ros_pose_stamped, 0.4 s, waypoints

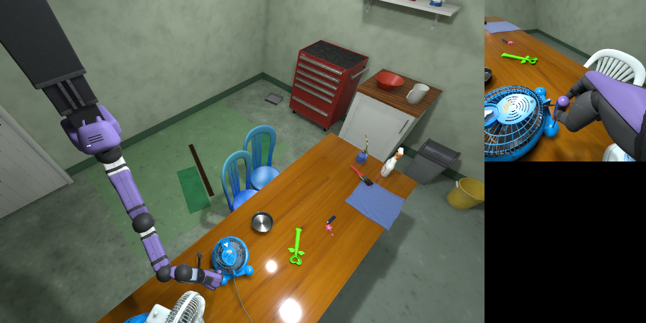R 644 94 970, -18 40 -90, 94 34 -4, 2, tips 17 31 121, 16 63 122, 7 32 70, -8 28 65, -17 31 56. Base. Camera 967 -40 2238, -48 44 -76, 68 73 0
pose: {position: {x: 0.6440, y: 0.0936, z: 0.9702}, orientation: {x: -0.563, y: -0.795, z: -0.116, w: 0.197}}
gripper: {position: 0.0016}
thumb: {thumb_x: 0.0167, thumb_y: 0.0310, thumb_z: 0.1213}
index: {index_x: 0.0162, index_y: 0.0627, index_z: 0.1223}
middle: {middle_x: 0.0066, middle_y: 0.0325, middle_z: 0.0699}
ring: {ring_x: -0.0081, ring_y: 0.0285, ring_z: 0.0646}
little: {little_x: -0.0168, little_y: 0.0311, little_z: 0.0562}
base: {forward: 0.0000, left: 0.0000, turn_left: 0.000}

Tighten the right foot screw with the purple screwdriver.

pose: {position: {x: 0.6380, y: 0.0918, z: 0.9602}, orientation: {x: -0.679, y: -0.696, z: -0.141, w: 0.186}}
gripper: {position: 0.0000}
thumb: {thumb_x: 0.0202, thumb_y: 0.0694, thumb_z: 0.0995}
index: {index_x: 0.0236, index_y: 0.0228, index_z: 0.1023}
middle: {middle_x: 0.0066, middle_y: 0.0317, middle_z: 0.0703}
ring: {ring_x: -0.0082, ring_y: 0.0286, ring_z: 0.0634}
little: {little_x: -0.0164, little_y: 0.0311, little_z: 0.0570}
